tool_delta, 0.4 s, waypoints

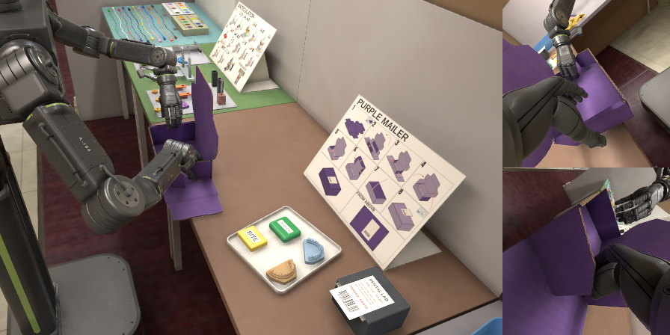R -133 785 1011, 35 92 17, -29 -7 95, 2, tips 13 30 104, 18 45 105, 7 45 105, -11 44 102, -24 43 92. L -241 713 1209, -7 100 -4, -40 1 91, 70, tips 12 2 104, 18 -81 106, 4 -81 105, -11 -81 102, -23 -82 89. Base. Camera 807, 4 59 80, 100 -6 0

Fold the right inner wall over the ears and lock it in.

R494500450496521509536t500480500i500522500m499519500r500521500l500523500 L484433510501491489501t500500500i500500500m500499501r500500500l500500500 B500500500
